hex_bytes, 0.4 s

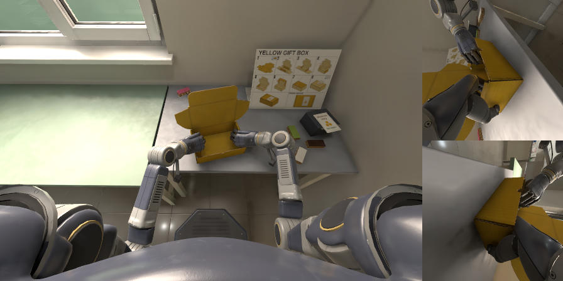R 137 620 409, -10 65 75, -98 8 -20, 6, tips 13 37 123, 21 58 124, 4 58 125, -13 57 121, -27 57 109. L -78 605 356, -15 77 62, -97 0 -24, 17, tips 16 -34 123, 21 -67 125, 4 -64 125, -13 -61 122, -28 -62 109. Base. Head 0 58. Camera 645, 0 85 53, 100 0 0

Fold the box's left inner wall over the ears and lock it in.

800800800800800800FF08008008008008008008008008008008008008008008008078148097FF65D7F5FF88017BA7F27FA8327F47FC8207FD8008008007FF810800800800800800800
